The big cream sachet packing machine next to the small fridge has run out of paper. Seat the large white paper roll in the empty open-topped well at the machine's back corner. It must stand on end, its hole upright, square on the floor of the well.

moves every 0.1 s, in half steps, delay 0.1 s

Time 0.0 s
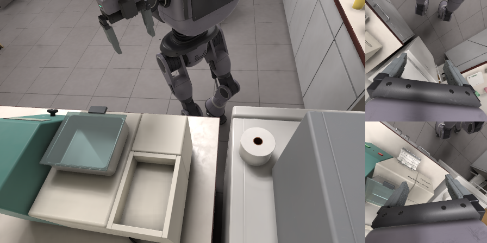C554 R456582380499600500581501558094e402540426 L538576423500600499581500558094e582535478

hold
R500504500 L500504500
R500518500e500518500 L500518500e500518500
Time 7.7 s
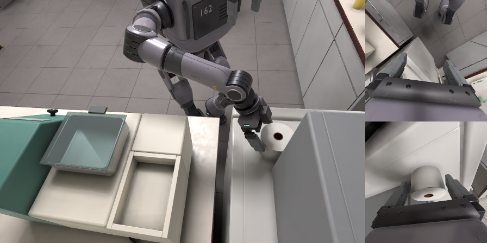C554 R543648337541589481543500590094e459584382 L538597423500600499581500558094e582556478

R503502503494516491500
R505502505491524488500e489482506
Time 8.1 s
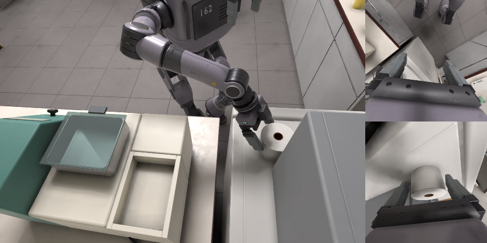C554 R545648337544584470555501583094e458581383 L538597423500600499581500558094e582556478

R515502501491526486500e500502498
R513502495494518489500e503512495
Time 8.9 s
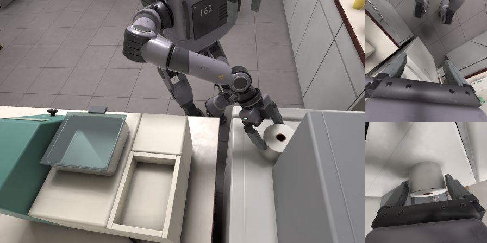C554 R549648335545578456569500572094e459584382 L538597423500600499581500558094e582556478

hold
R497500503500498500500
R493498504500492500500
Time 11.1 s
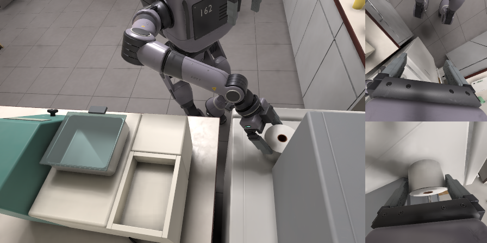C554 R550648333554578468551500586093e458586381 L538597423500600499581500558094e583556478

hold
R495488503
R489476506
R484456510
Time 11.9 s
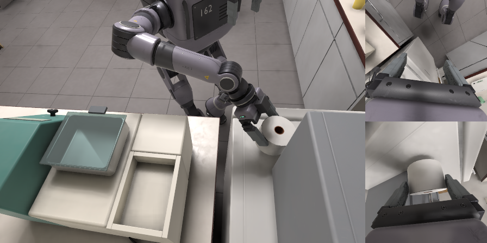C554 R545637336554578467551500586093e450580383 L538597423500600499581500558094e583556478

hold
hold
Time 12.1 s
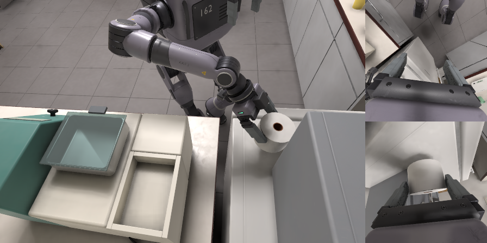C554 R544635337554578467551500586093e450579383 L538597423500600499581500558094e583556478

R500498500
R498496500
R490486502500502500500
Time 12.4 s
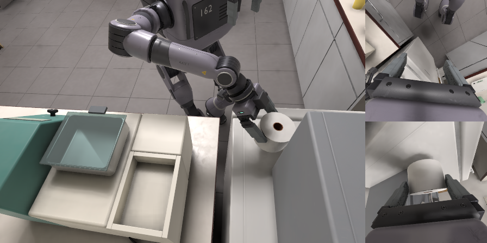C554 R544636337554578467551500586093e450579383 L538597423500600499581500558094e583556478

R480472502500506500500
R466454503500512498500
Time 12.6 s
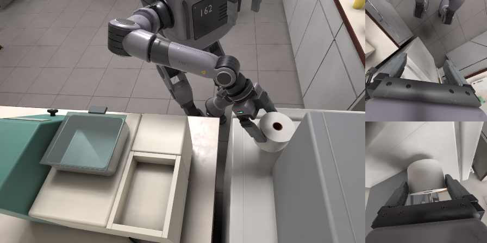C554 R543635337553578467552500585093e449579384 L538597423500600499581500558094e583556478

R454442504500516498500
R443432502500522500500
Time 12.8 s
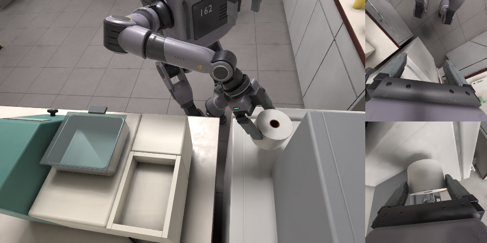C554 R539628337552578464557500582093e444575386 L538597423500600499581500558094e583556478

R436428497500528500500
R431428492500532500500
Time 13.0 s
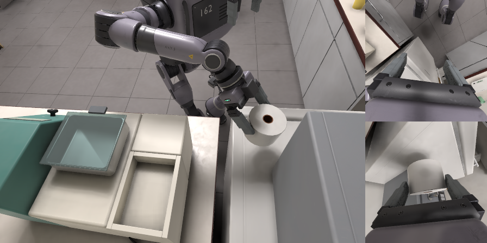C554 R532621337548578459564500577093e439571389 L538597423500600499581500558094e583556478

R428434487500534500500
R427444483500534500500
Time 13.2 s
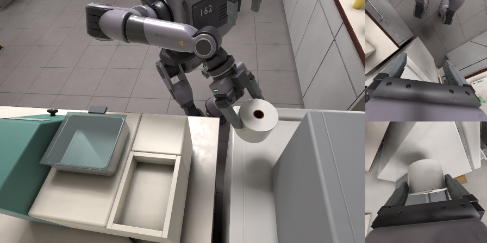C554 R525613336543578454573500568093e435568392 L538597423500600499581500558094e583556478

R427450477500534500500
R426456471498534500500
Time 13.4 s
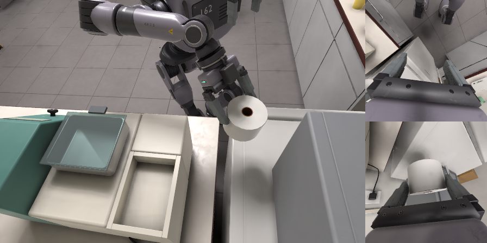C554 R517608334537578449581500558093e431566395 L538597423500600499581500558094e583556478

R425462467498534500500
R427470463500534500500
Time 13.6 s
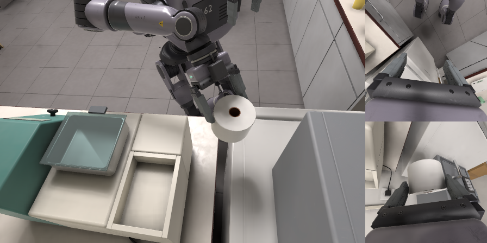C554 R511604332532578445587500550093e430566396 L538597423500600499581500558094e583556478

R428476458500534500500
R427482454500534500500
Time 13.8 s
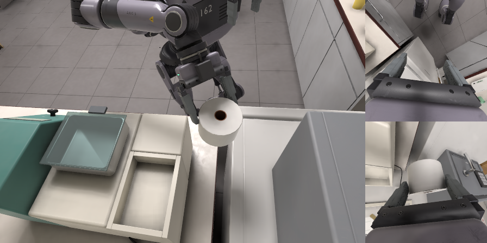C554 R500601327522578441594500535093e427565398 L538597423500600499581500558094e583556478

R424486451498534500500
R423492445498534500500
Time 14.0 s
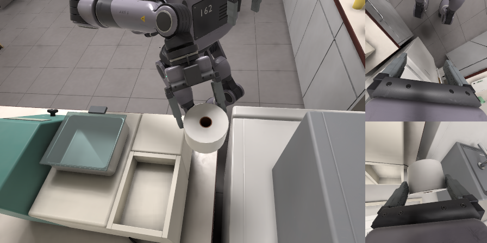C554 R492599322515578439597500523093e427565398 L538597423500600499581500558094e583556478

R424498441498532500500
R423502437500532500500
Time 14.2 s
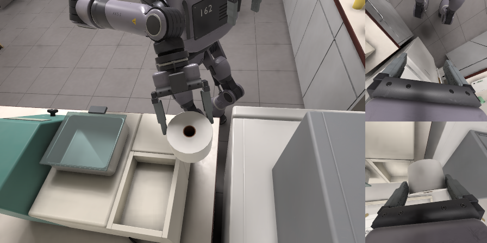C554 R484599315506578437599500510093e427565397 L538597423500600499581500558094e583556478

R423504437500530500500
R432506441498524500500
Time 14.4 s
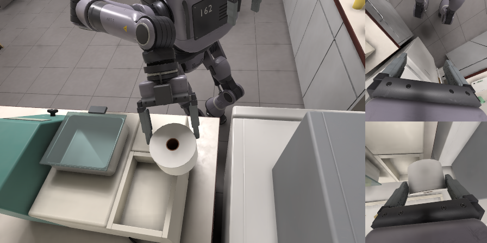C554 R475599308499578438600500498093e429566396 L538597423500600499581500558094e583556478

R442504449498520500500
R457502462498514500500
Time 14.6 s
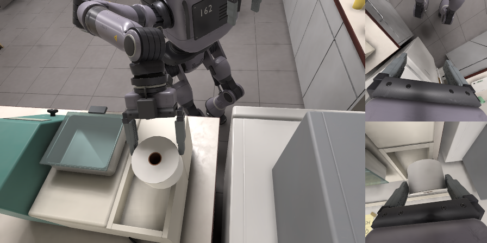C554 R467601302493578438599500489093e430568394 L538597423500600499581500558094e583556478

R470500474498508500500
R485498487
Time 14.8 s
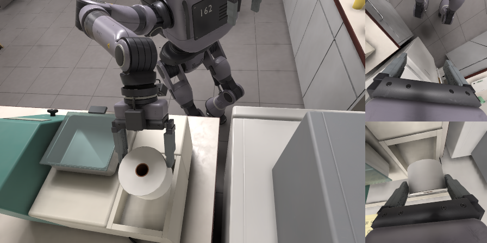C554 R463601298490578438599500485093e431569393 L538597423500600499581500558094e583556478

hold
hold
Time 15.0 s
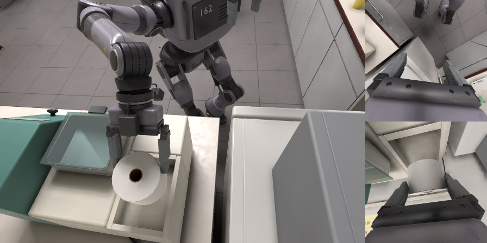C554 R462601297490578438599500484093e432569393 L538597423500600499581500558094e583556478

R500498502498500500500
hold
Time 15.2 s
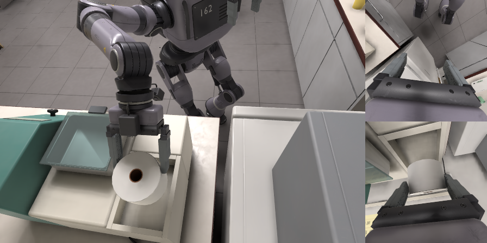C554 R462601297490578438599500484093e432569393 L538597423500600499581500558094e583556478

R498506500
R493518504
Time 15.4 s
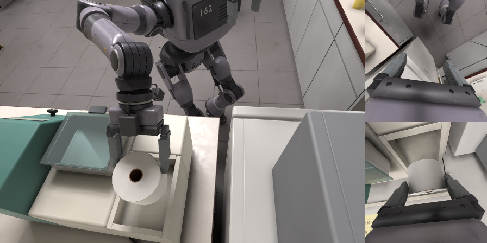C554 R462601297490578438599500484093e431569393 L538597423500600499581500558094e583556478

R491534504
R493544504
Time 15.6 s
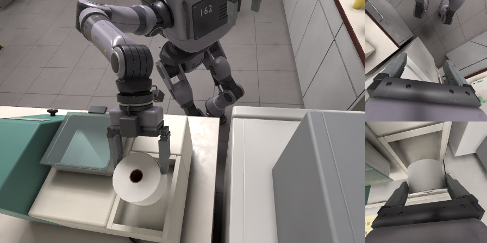C554 R461604298490578438599500484093e429570393 L538597423500600499581500558094e583556478

R498550502
R500550500
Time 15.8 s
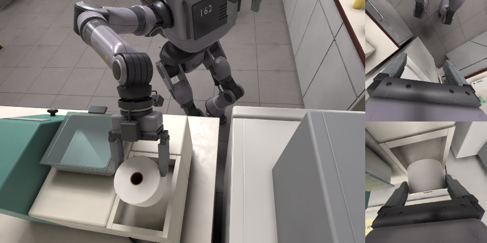C554 R460610298490578438599500484093e427572393 L538597423500600499581500558094e583556478

R501542504
R500532508
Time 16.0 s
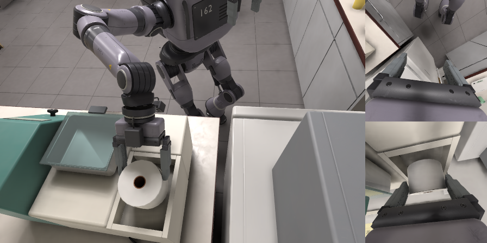C554 R460614298490578438599500484093e427573393 L538597423500600499581500558094e583556478

R501522512
R503514512
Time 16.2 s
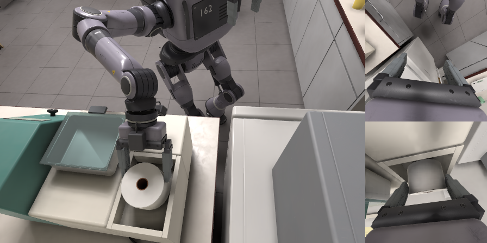C554 R460619299490577437599500484093e425574393 L538597423500600499581500558094e583556478

R502508510
hold
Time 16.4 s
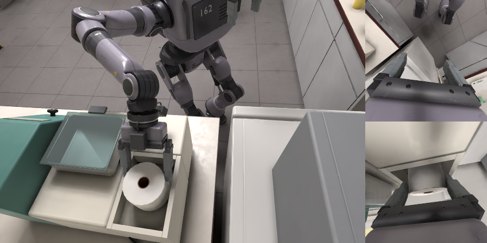C554 R461620300490577437599500484092e424574393 L538597423500600499581500558094e583556478

hold
hold
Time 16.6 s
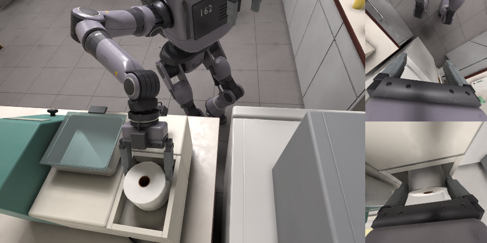C554 R461620300490577437599500484092e424574393 L538597423500600499581500558094e583556478

R500502500502500500510
hold
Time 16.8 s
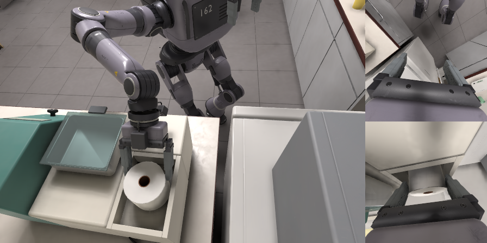C554 R461620300490577437599500484092e424574393 L538597423500600499581500558094e583556478

R500502502
R501500512
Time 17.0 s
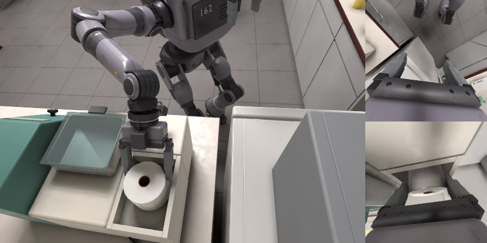C554 R461620300490578438599500484092e424574393 L538597423500600499581500558094e583556478

R503494522
R504486526
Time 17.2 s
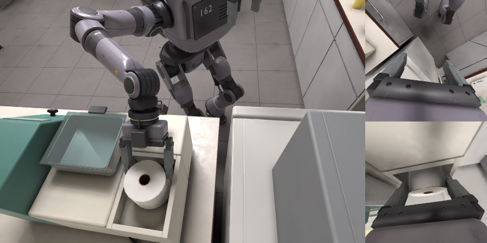C554 R461620303490578438599500484092e423574394 L538597423500600499581500558094e583556478

R505474525
R504458530
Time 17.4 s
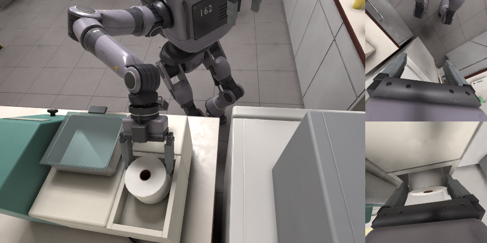C554 R462617305490578438599500484094e421573395 L538597423500600499581500558094e583556478

R503446534500500502500
R506438538
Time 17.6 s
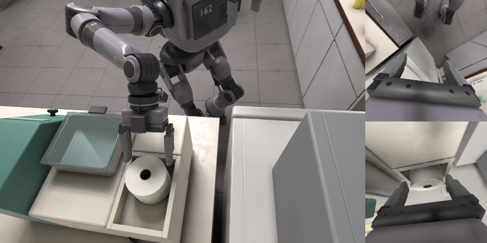C554 R462612309490578438599500484094e420571397 L538597423500600499581500558094e583556478

R508436539
R505446532
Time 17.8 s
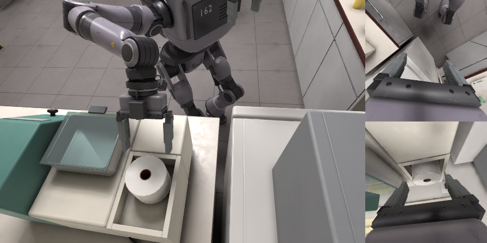C554 R463604313490578438599500484094e419568400 L538597423500600499581500558094e583556478

R503462522
R503480512
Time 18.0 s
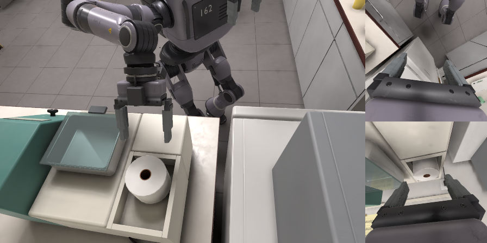C554 R463600316490578438599500484094e419567401 L538597423500600499581500558094e583556478

hold
hold
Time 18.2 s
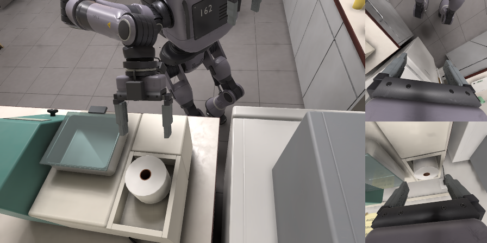C554 R463599316490578438599500484094e419566401 L538597423500600499581500558094e583556478

hold
hold
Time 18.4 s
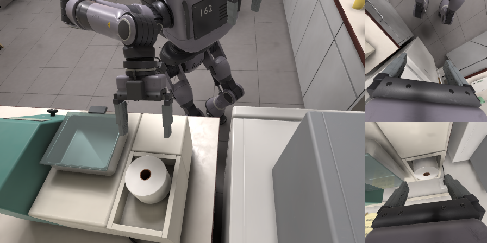C554 R463599316490578438599500484094e419566401 L538597423500600499581500558094e583556478

hold
hold
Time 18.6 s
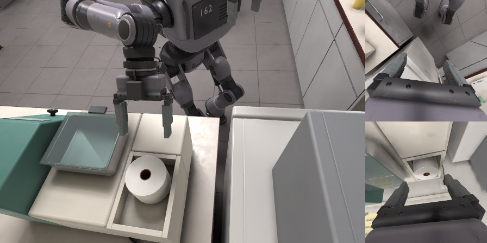C554 R463599316490578438599500484094e419566401 L538597423500600499581500558094e583556478

hold
hold
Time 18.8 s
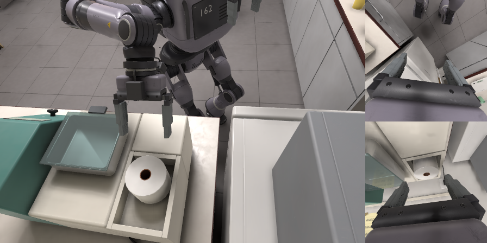C554 R463599316490578438599500484094e419566401 L538597423500600499581500558094e583556478

hold
hold
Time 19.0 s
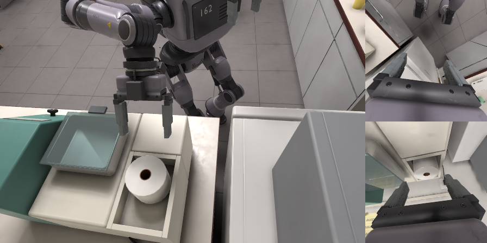C554 R463599316490578438599500484094e419566401 L538597423500600499581500558094e583556478

done
